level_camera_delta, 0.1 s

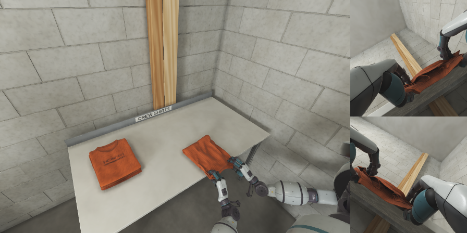R 440 1010 741, -62 25 74, -22 -96 15, 26, tips 21 38 153, 30 84 155, 6 84 154. L 280 1010 639, -42 27 87, 6 96 -27, 21, tips 21 -41 153, 30 -82 155, 6 -82 155. Base. Camera 1004, 1 61 79, 100 -2 0

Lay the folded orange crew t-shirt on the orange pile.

R499498501500500500498t500501501i500499500m500496500 L499500501499500500498t500500500i500502500m500502500 B500500500
